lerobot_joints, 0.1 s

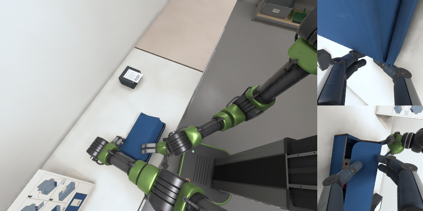R joints -44 -5 105 -6 -87 27, 469 61 155, 78 22 -59, 57 16 81, 32, tips 0 -26 146, 12 22 145, -12 24 147. L joints -10 36 38 -6 -72 -87, 640 55 60, -6 -56 -82, 15 81 -56, 13, tips 0 15 145, 12 -15 147, -12 -15 146. Torso joints 805. Base. Camera 355 138 903, 16 -39 -91, -96 -29 -4
{"right_j1.pos": -43.7, "right_j2.pos": -4.6, "right_j3.pos": 104.7, "right_j4.pos": -6.3, "right_j5.pos": -87.5, "right_j6.pos": 27.4, "right_grip.pos": 25, "right_thumb_x.pos": 0.0, "right_thumb_y.pos": -25.8, "right_thumb_z.pos": 145.5, "right_index_x.pos": 11.5, "right_index_y.pos": 21.9, "right_index_z.pos": 144.8, "right_middle_x.pos": -11.5, "right_middle_y.pos": 24.4, "right_middle_z.pos": 146.8, "left_j1.pos": -9.9, "left_j2.pos": 36.0, "left_j3.pos": 37.8, "left_j4.pos": -6.0, "left_j5.pos": -71.7, "left_j6.pos": -87.2, "left_grip.pos": 10, "left_thumb_x.pos": 0.0, "left_thumb_y.pos": 15.2, "left_thumb_z.pos": 145.3, "left_index_x.pos": 11.5, "left_index_y.pos": -14.7, "left_index_z.pos": 146.8, "left_middle_x.pos": -11.5, "left_middle_y.pos": -14.8, "left_middle_z.pos": 146.3, "t1.pos": 805.2, "forward.pos": 0.0, "left.pos": 0.0, "turn_left.pos": 0.0}

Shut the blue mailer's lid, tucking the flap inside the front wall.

{"right_j1.pos": -44.7, "right_j2.pos": -4.9, "right_j3.pos": 102.7, "right_j4.pos": -10.1, "right_j5.pos": -83.5, "right_j6.pos": 28.9, "right_grip.pos": 25, "right_thumb_x.pos": 0.0, "right_thumb_y.pos": -23.9, "right_thumb_z.pos": 145.6, "right_index_x.pos": 11.5, "right_index_y.pos": 27.0, "right_index_z.pos": 148.6, "right_middle_x.pos": -11.5, "right_middle_y.pos": 24.0, "right_middle_z.pos": 146.7, "left_j1.pos": -9.8, "left_j2.pos": 35.3, "left_j3.pos": 38.7, "left_j4.pos": -5.9, "left_j5.pos": -72.2, "left_j6.pos": -88.1, "left_grip.pos": 10, "left_thumb_x.pos": 0.0, "left_thumb_y.pos": 14.5, "left_thumb_z.pos": 145.4, "left_index_x.pos": 11.5, "left_index_y.pos": -15.1, "left_index_z.pos": 146.4, "left_middle_x.pos": -11.5, "left_middle_y.pos": -14.9, "left_middle_z.pos": 146.2, "t1.pos": 804.8, "forward.pos": -0.1, "left.pos": 0.1, "turn_left.pos": 0.0}
